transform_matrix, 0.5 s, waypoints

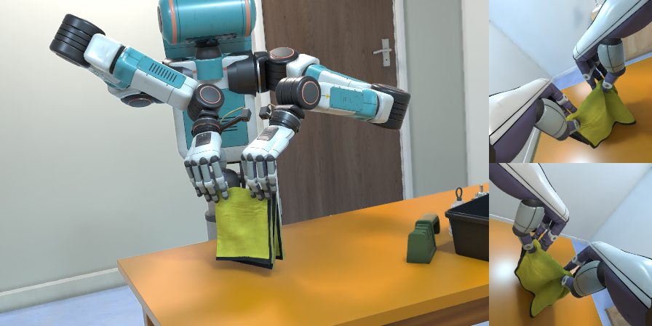R 538 8 164, 15 14 -98, 97 -23 11, 0, tips 21 42 122, 26 60 122, 4 51 125, -13 48 120, -28 50 106. L 583 85 170, 2 -9 -100, -70 71 -7, 7, tips 14 -32 123, 21 -55 121, 3 -53 124, -12 -48 120, -28 -50 106. Camera 1951 49 507, -98 1 -20, 3 99 -10
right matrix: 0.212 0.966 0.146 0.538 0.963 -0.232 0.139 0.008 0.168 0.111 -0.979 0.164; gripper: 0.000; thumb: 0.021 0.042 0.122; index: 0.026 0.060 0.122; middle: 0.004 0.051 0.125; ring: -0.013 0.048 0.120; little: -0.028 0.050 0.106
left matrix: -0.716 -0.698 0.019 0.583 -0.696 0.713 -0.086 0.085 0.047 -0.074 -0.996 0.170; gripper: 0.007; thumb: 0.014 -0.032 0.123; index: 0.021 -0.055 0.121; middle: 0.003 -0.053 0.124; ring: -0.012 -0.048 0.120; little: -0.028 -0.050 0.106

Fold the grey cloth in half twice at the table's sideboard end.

right matrix: -0.122 0.982 0.147 0.612 0.965 0.083 0.247 0.013 0.230 0.172 -0.958 0.172; thumb: 0.022 0.081 0.096; index: 0.019 0.037 0.113; middle: 0.005 0.035 0.116; little: -0.028 0.051 0.107
left matrix: -0.447 -0.889 0.094 0.629 -0.894 0.448 -0.008 0.094 -0.035 -0.088 -0.995 0.185; gripper: 0.000; thumb: 0.015 -0.036 0.122; index: 0.021 -0.059 0.121; middle: 0.004 -0.051 0.123
